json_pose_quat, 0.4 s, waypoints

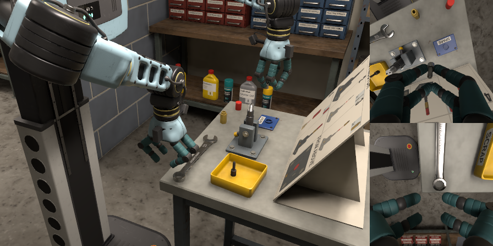R 344 -85 56, 0 0 -100, 100 -3 0, 29, tips 19 -23 109, 19 23 109, -19 23 109, -19 -23 109. L 509 235 165, 1 0 -100, 41 91 0, 7, tips 18 10 129, 19 -13 130, -19 -4 127, -19 6 128. Base. Camera 682 -688 575, -38 77 -51, 90 43 -1
{"right": {"position": [0.344, -0.085, 0.056], "rotation": [0.001, -0.718, -0.696, -0.001], "gripper": 0.029, "thumb": [0.019, -0.023, 0.109], "index": [0.019, 0.023, 0.109], "middle": [-0.019, 0.023, 0.109], "ring": [-0.019, -0.023, 0.109]}, "left": {"position": [0.509, 0.235, 0.165], "rotation": [0.004, 0.209, 0.978, 0.001], "gripper": 0.007, "thumb": [0.018, 0.010, 0.129], "index": [0.019, -0.013, 0.130], "middle": [-0.019, -0.004, 0.127], "ring": [-0.019, 0.006, 0.128]}, "base": [0.000, 0.000, 0.000]}

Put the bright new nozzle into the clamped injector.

{"right": {"position": [0.344, -0.086, 0.056]}, "left": {"position": [0.495, 0.150, 0.188], "rotation": [0.000, 0.210, 0.978, -0.001], "gripper": 0.000, "thumb": [0.018, -0.009, 0.119], "index": [0.019, 0.020, 0.110], "middle": [-0.019, 0.020, 0.111], "ring": [-0.019, -0.020, 0.110]}}
